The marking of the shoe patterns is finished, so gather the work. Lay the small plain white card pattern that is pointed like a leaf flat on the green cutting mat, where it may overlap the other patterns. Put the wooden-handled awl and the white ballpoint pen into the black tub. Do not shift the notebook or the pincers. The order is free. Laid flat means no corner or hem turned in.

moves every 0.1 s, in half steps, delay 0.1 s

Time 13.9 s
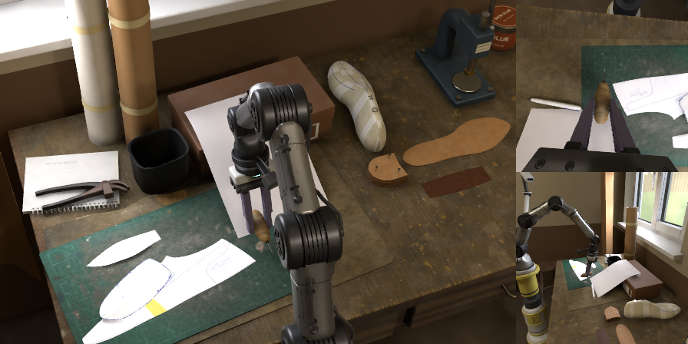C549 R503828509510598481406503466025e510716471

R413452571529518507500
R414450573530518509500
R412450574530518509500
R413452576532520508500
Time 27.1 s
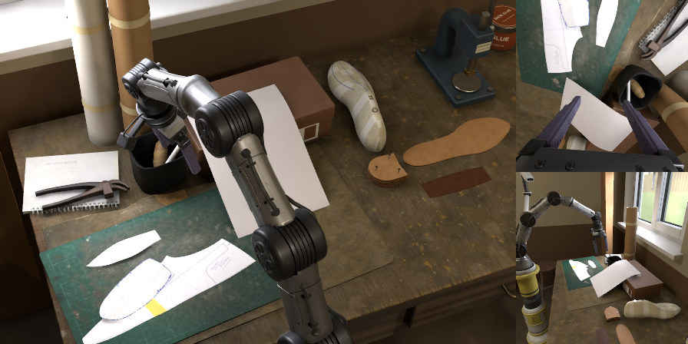C549 R469804527520596518432500574079e493712460

hold
hold
hold
hold
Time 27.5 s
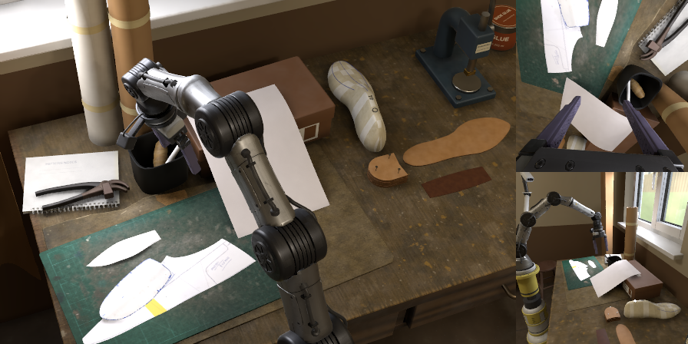C549 R469804527520596518432500574079e493712460

hold
hold
hold
hold
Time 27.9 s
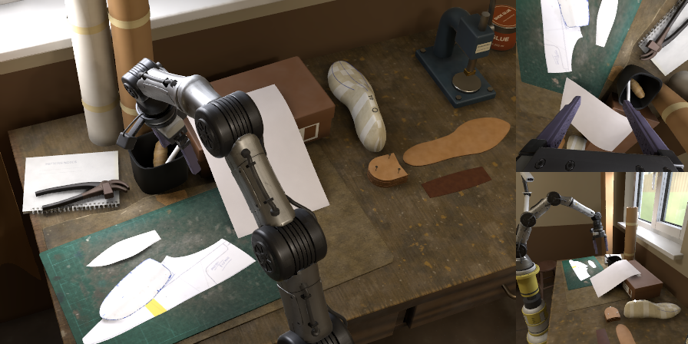C549 R469804527520596518432500574079e493712460

done
